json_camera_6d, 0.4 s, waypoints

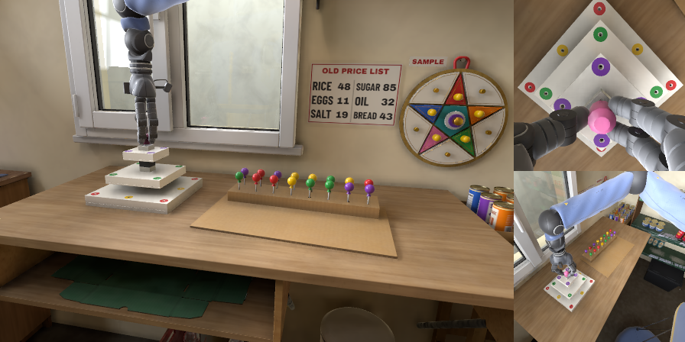R -331 -104 964, -3 97 26, 47 24 -85, 17, tips 0 -21 176, 15 19 177, -15 19 177. Base. Camera 1196, 2 -96 -26
{"arm": {"position": [-0.331, -0.104, 0.964], "rotation": [0.881, -0.099, 0.463, 0.472, 0.240, -0.848], "gripper": 0.017, "thumb": [0.000, -0.021, 0.176], "index": [0.015, 0.019, 0.177], "middle": [-0.015, 0.019, 0.177]}, "base": [0.000, 0.000, 0.000]}

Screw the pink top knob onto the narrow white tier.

{"arm": {"position": [-0.330, -0.103, 0.962], "rotation": [0.962, 0.092, -0.258, -0.273, 0.240, -0.932], "gripper": 0.003, "thumb": [0.000, -0.004, 0.169], "index": [0.015, 0.006, 0.172], "middle": [-0.015, 0.005, 0.172]}, "base": [0.000, 0.000, 0.000]}
